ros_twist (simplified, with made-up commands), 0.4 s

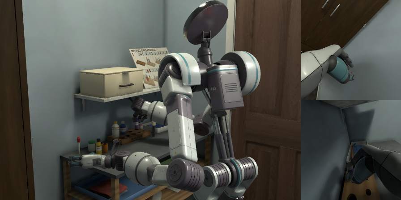R 868 0 112, 64 13 -76, 22 -98 1, 20, tips 22 37 153, 29 77 155, 6 76 155. L 333 614 98, 91 38 -18, 37 -93 -9, 22, tips 21 -37 154, 30 -80 155, 6 -79 155. Base. Camera -1296 1068 718, 86 -47 -19, -48 -88 0

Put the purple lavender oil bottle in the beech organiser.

right_twist: {linear: {x: 0.001, y: 0.000, z: -0.009}, angular: {x: 0.00, y: 0.00, z: 0.00}}
right_gripper: {position: 0.005}
right_thumb: {thumb_x: 0.000, thumb_y: 0.000, thumb_z: 0.000}
right_index: {index_x: 0.000, index_y: 0.000, index_z: 0.000}
right_middle: {middle_x: 0.000, middle_y: 0.000, middle_z: 0.000}
left_twist: {linear: {x: 0.000, y: 0.000, z: 0.000}, angular: {x: 0.00, y: 0.00, z: 0.00}}
left_gripper: {position: 0.022}
left_thumb: {thumb_x: 0.000, thumb_y: 0.000, thumb_z: 0.000}
left_index: {index_x: 0.000, index_y: 0.000, index_z: 0.000}
left_middle: {middle_x: 0.000, middle_y: 0.000, middle_z: 0.000}
cmd_vel: {linear: {x: 0.000, y: 0.000}, angular: {z: 0.000}}
